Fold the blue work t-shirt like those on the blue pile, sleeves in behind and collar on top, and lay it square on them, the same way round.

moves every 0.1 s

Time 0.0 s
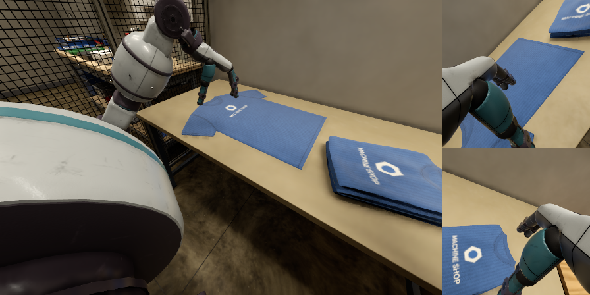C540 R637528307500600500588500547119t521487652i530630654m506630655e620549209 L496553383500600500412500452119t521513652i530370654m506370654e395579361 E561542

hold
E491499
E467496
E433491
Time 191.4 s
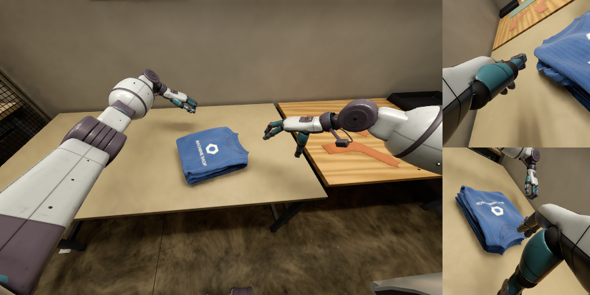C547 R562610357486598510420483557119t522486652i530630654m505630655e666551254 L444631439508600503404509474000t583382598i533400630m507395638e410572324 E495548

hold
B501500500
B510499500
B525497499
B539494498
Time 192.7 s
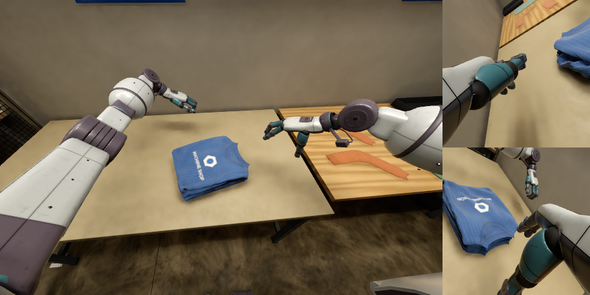C547 R562609358486598511420482557119t522486652i530630654m505630655e667551256 L444630440508600504404509474000t583382598i533400630m507395638e410572326 E495548

hold
hold
hold
hold
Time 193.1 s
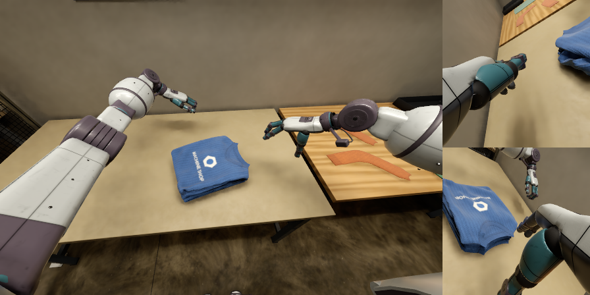C547 R562610357486598510420483557119t522486652i530630654m505630655e666551253 L444631439508600503404509474000t583382598i533400630m507395638e410572324 E495548

hold
R499501504t499506502i500499501m500499500
R496501508499501499500t499510502i500496501m500495500
R492500512498502498500t500512501i500493501m500492500
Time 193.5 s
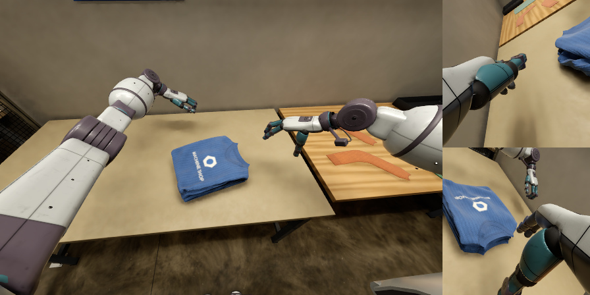C547 R562610358486599510420483558117t521491653i530627654m505629655e666552255 L444631439508600503404509474000t583382598i533400630m507395638e410572324 E495548

R488499516498502498500t500512500i500491501m500490500
R485499522497503497500t500510500i500490500m500490500 L500499500
R482501528496504496500t500510500i500490500m500489500
R478502534495505495500t500510500i500490500m500489500
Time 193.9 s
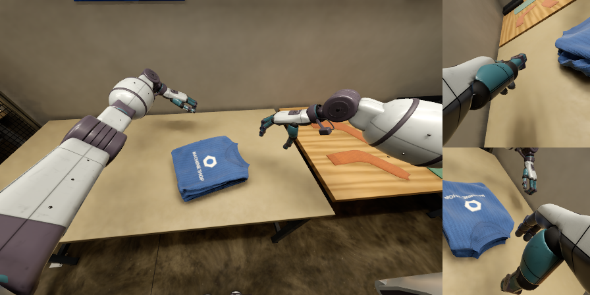C547 R556610367491599506422489562089t521505654i530614655m505616655e660561268 L444630439508600503404509474000t583382598i533400630m507395638e410572325 E495548

R474502539495506494500t500511500i500490500m500489500
R470502543495507493500t500510500i500490500m500489500e462521557
R467503545494507492500t500509500i500490500m500489500e456516560
R467504544493507491500t500508500i500490500m500489500
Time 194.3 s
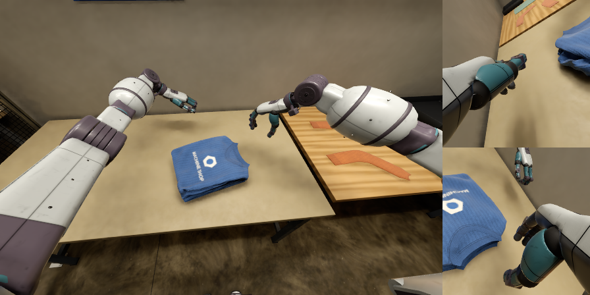C547 R545611384500600497428502569063t521518654i530601655m505601655e645570291 L444630439508600503404509474000t583382598i533400630m507395638e410572324 E495548

R467505541493508492500t500508500i500489500m500490500
R468506537494508492500t500501500i500495500m500495500
R468506532494508492500t500502500i500495500m500496500
R468506526494508492500t500501499i500497499m500499499
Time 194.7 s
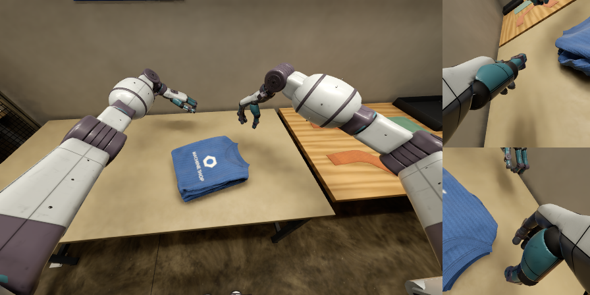C547 R533613398508599486436516575049t521523654i530592655m506592655e625573311 L444631439508600503404509474000t583382598i533400630m507395638e410572324 E495548

R468507522494507492500t500508498i500493498m500497499
R468509519493506492500t500502500i501500500m500499500
R468510517492506493500t500503500i500498500m500499500e455494528
R467512516492506494500t500498501i500503501m500500501e454494525
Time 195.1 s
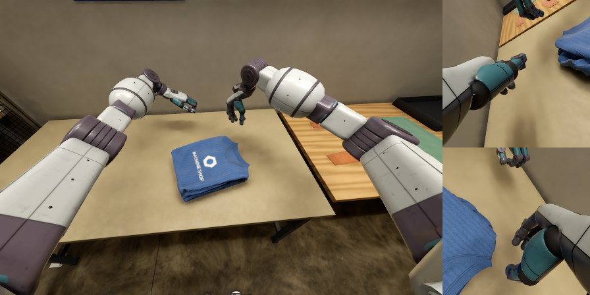C547 R519617407517594472447533578041t521527653i530588654m506590654e605572325 L444630439508600503404509474000t583382598i533400630m507395638e410572324 E495548

R466513515493506495500e453496523
R467516514492506495500
R470517513492506495500t500499500
R473518513492506495500
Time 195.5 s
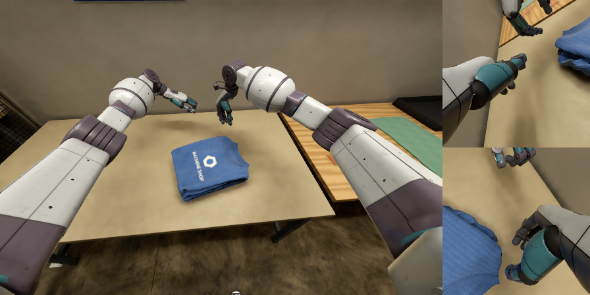C547 R505622413520588458457547578043t521526653i530590655m506590655e585571334 L444630439508600503404509474000t583382598i533400630m507395638e410572324 E495548

R477519511493505494500
R483519508493505494500
R489518505493505495500
R494518501494504497500
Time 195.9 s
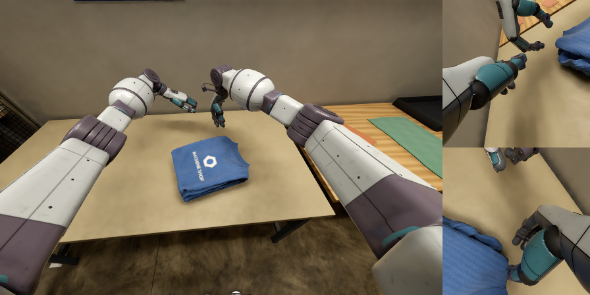C547 R498630416523581446468559574044t521526653i530590655m506590655e566570338 L444630439508600503404509474000t583382598i533400630m507395638e411572324 E495548

R497518498497503498500
R499518495498502499500
R499516492499501499500
R498514491499501499500
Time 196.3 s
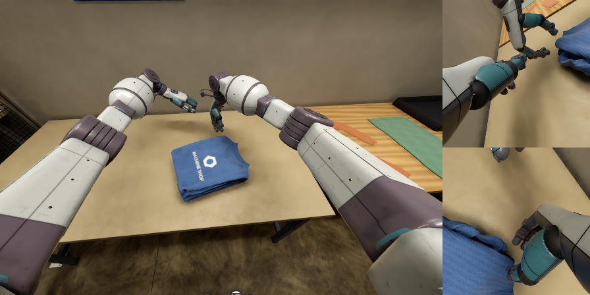C547 R497637414523578441471563572044t521526653i530590655m506590655e562573338 L444630439508600503404509474000t583382598i533400630m507395638e410572324 E495548

R498512492
R498510494499501500500
R499508495499501500500
R499505496
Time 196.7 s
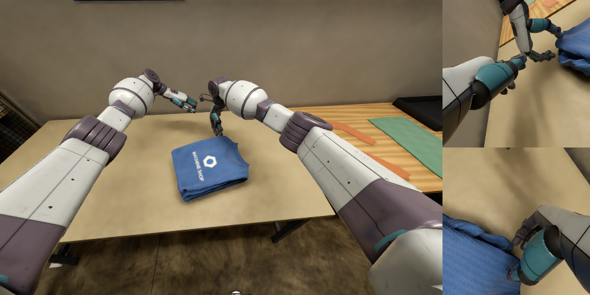C547 R496642411522577440473564572044t521526653i530590655m506590655e563576337 L444630439508600503404509474000t583382598i533400630m507395638e410572324 E495548

R500503497
R500501499
hold
hold
R500500499
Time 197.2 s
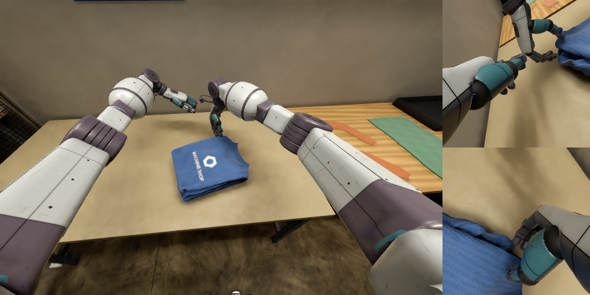C547 R496642410522577440473564572044t521526653i530590655m506590655e563577336 L444630439508600503404509474000t583382598i533400630m507395638e410572324 E495548

R501500497
R503501493e509499500
R504501491
R504500490
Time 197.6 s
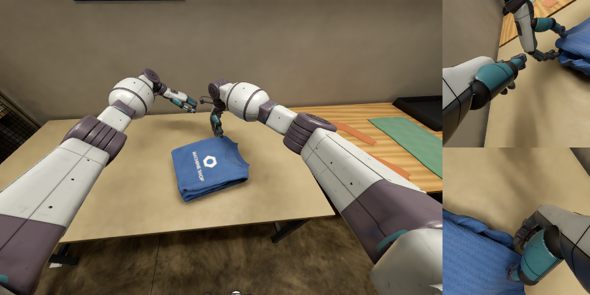C547 R497643408523577440473564572044t521526653i530590655m506590655e567577336 L444630439508600503404509474000t583382598i533400630m507395638e410572324 E495548

R504500490499500500500
R504500490
R504500490
R505500490
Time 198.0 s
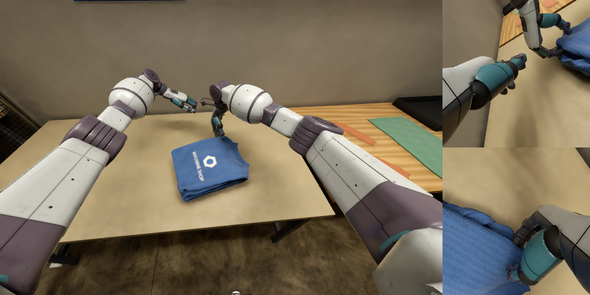C547 R499643403523577440473564572044t521526653i530590655m506590655e572579334 L444631439508600503404509474000t583382598i533400630m507395638e410572324 E495548

R504500490
R504501492i500499500
R502501495
R501501497i500498500
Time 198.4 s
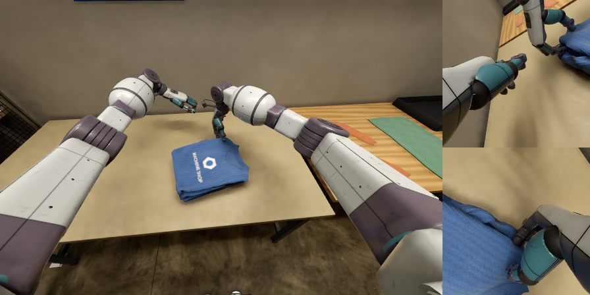C547 R500643401522577440473564572044t521526653i530591655m506590655e575580333 L444630439508600503404509474000t583382598i533400630m507395638e410572324 E495548

hold
hold
hold
Rt500502500i501497500m500497500
Rt500505500i500494500m500494500
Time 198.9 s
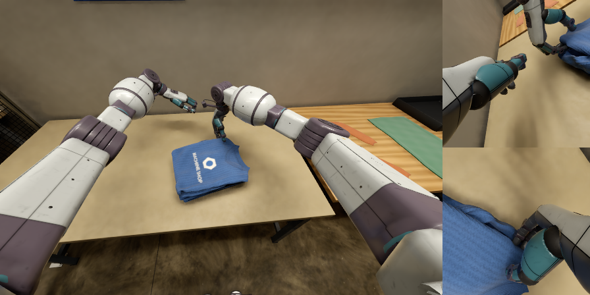C547 R500643400522577440473564572042t521527653i530590655m506588655e575580333 L444631439508600503404509474000t583382598i533400630m507395638e410572324 E495548

hold
Rt500504500i500493500m500494500
Rt500504500i500493500m500494500
Rt500504500i500493499m500494499
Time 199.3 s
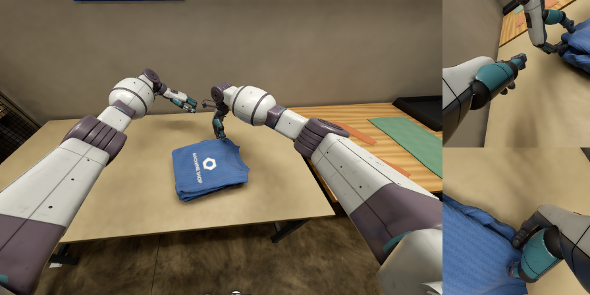C547 R500643400522576440473564572029t522532653i530583655m506580655e575580333 L444630439508600503404509474000t583382598i533400630m507395638e410572324 E495548

R500500500500500499500t500504500i500492499m500494499
Rt500504500i500493500m500495500
Rt500504500i500495500m500495500
R500501500t500505500i500495500m500495500
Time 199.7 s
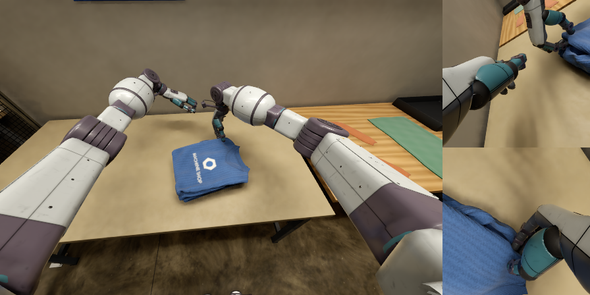C547 R500643400523576440473565572017t522537653i530575655m506574654e575580333 L444630439508600503404509474000t583382598i533400630m507395638e410572324 E495548

Rt500505500i500494500m500495500
R499502501t500505500i500494500m500495500
Rt500505500i500494500m500495500
R500502501t500506500i500493500m500495500
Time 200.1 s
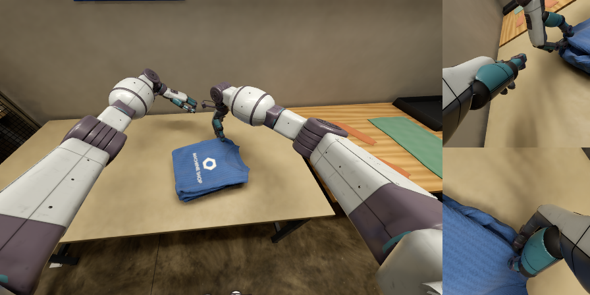C547 R500643401523576440473565571005t522542654i530568655m506568655e574580334 L444630439508600503404509474000t583382598i533400630m507395638e410572324 E495548

Rt500506500i500493500m500495500
R500502500t499506500i500493499m500494500
Ri500494498m500494499
Rt501517495i499488496m501494497
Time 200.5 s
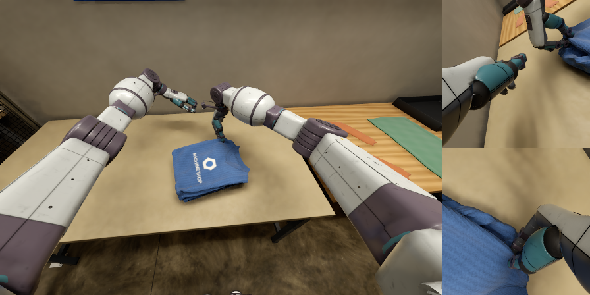C547 R500644401523576440473565571001t522543655i530565656m505564656e574580333 L444630439508600503404509474000t583382598i533400630m507395638e410572324 E495548

R500500501t503529489i499480492m501491495
Rt504539483i498473488m501488493
hold
Ri495476489
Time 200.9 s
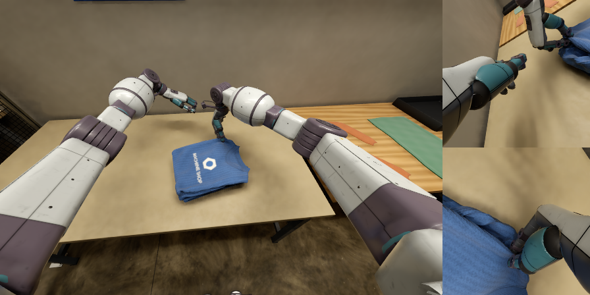C547 R500644401523576440473565571000t522544655i531563655m504564655e574580334 L444630439508600503404509474000t583382598i533400630m507395638e410572324 E495548

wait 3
R500499500
R500497499
R500494499501500501500
R500492499
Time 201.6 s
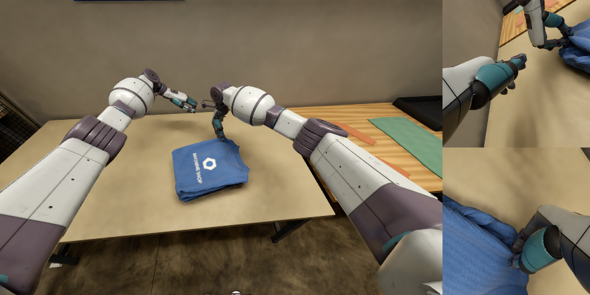C547 R500643401523577440473564572000t521544655i530563655m504563655e575580333 L444631439508600503404509474000t583382598i533400630m507395638e410572324 E495548

R500489498501501501500
R499487497501501500500
R499484496502501500500
R498481495502502501500
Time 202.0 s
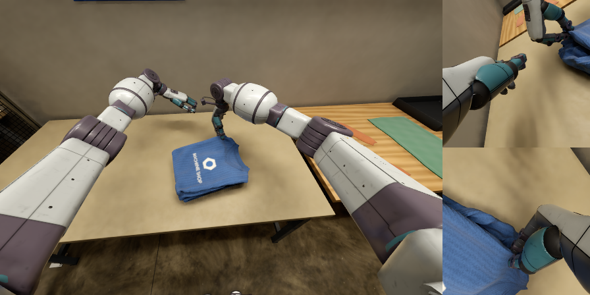C547 R499637399522578442474562574000t521544655i530563655m504563655e577578333 L444630439508600503404509474000t583382598i533400630m507395638e410572324 E495548

R498479494502502501500
R497479493502501501500
R497479492503501501500e511492500
R497479492503502502500e512492500
